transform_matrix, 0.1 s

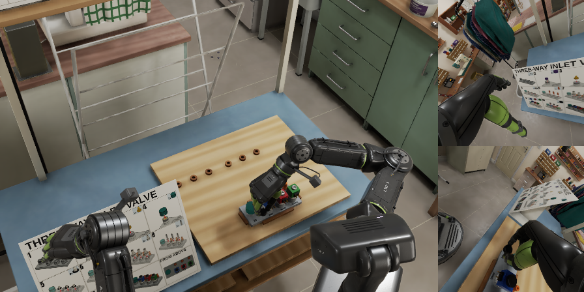R 308 -307 110, 1 4 -100, 52 85 4, 9, tips 15 30 124, 15 63 125, 7 45 62, -10 41 56, -22 42 51. L 566 163 371, 0 0 -100, -100 0 0, 96, tips 15 12 123, 21 -106 124, 4 -106 125, -13 -107 122, -28 -104 102. Base. Camera 112 527 1287, 26 -63 -73, -91 -42 3
right matrix: -0.852 0.524 0.014 0.308 0.524 0.851 0.037 -0.307 0.008 0.039 -0.999 0.110; gripper: 0.009; thumb: 0.015 0.030 0.124; index: 0.015 0.063 0.125; middle: 0.007 0.045 0.062; ring: -0.010 0.041 0.056; little: -0.022 0.042 0.051
left matrix: 0.002 -1.000 -0.002 0.566 -1.000 -0.002 0.000 0.163 0.000 0.002 -1.000 0.371; gripper: 0.096; thumb: 0.015 0.012 0.123; index: 0.021 -0.106 0.124; middle: 0.004 -0.106 0.125; ring: -0.013 -0.107 0.122; little: -0.028 -0.104 0.102
base: 0.000 0.000 0.000

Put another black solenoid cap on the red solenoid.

right matrix: -0.754 0.657 0.011 0.297 0.657 0.753 0.031 -0.353 0.012 0.030 -0.999 0.127; gripper: 0.000; thumb: 0.015 0.037 0.122; index: 0.016 0.056 0.123; ring: -0.010 0.042 0.056; little: -0.021 0.041 0.052
left matrix: 0.002 -1.000 -0.002 0.567 -1.000 -0.002 0.001 0.163 -0.001 0.002 -1.000 0.371
